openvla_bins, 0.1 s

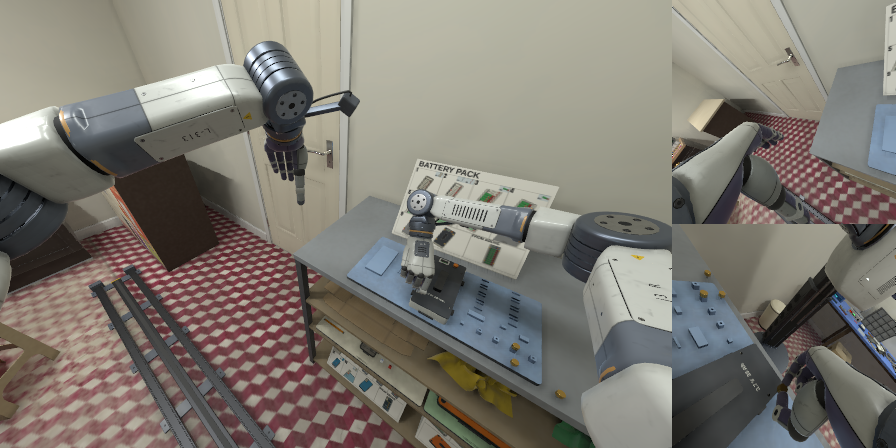R 221 169 610, -1 82 58, -22 56 -80, 2, tips 18 34 106, 18 57 108, 7 45 63, -10 43 56, -22 41 51. L -83 -83 490, 0 81 58, 23 57 -79, 96, tips 15 12 123, 21 -106 124, 4 -106 125, -13 -107 122, -28 -104 102. Base. Camera 559, 0 -81 -58

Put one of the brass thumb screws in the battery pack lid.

127 131 130 128 126 126 0 128 128 128 128 128 128 128 128 128 128 128 128 128 128 128 128 128 128 128 128 128 255 128 128 128 128 128 128 128 128 128 128 128 128 128 128 128 128 128 128
